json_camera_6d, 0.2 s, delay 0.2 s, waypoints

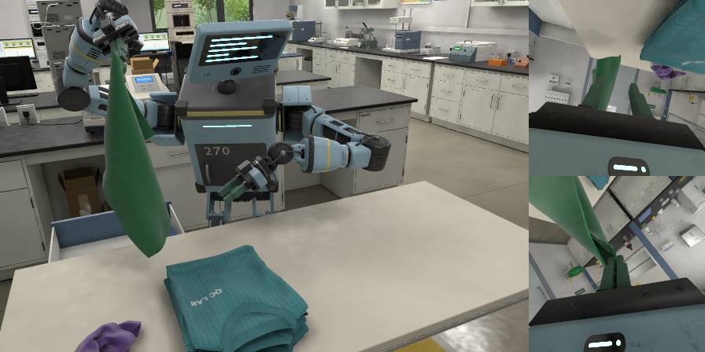R -370 -303 1067, 30 78 -55, 89 -43 -12, 3. L -116 58 1241, -79 61 -11, 38 34 -86, 44. Base. Camera 1516, -3 -93 -37
{"right": {"position": [-0.370, -0.303, 1.067], "rotation": [0.329, 0.458, 0.825, 0.894, -0.433, -0.117], "gripper": 0.003}, "left": {"position": [-0.116, 0.058, 1.241], "rotation": [0.486, 0.716, 0.502, 0.381, 0.343, -0.858], "gripper": 0.044}, "base": [0.000, 0.000, 0.000]}

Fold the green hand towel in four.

{"right": {"position": [-0.364, -0.306, 1.073], "rotation": [0.577, 0.400, 0.712, 0.783, -0.518, -0.343], "gripper": 0.002}, "left": {"position": [-0.117, 0.058, 1.241], "rotation": [0.489, 0.713, 0.502, 0.380, 0.343, -0.859], "gripper": 0.044}, "base": [0.000, 0.000, -0.001]}
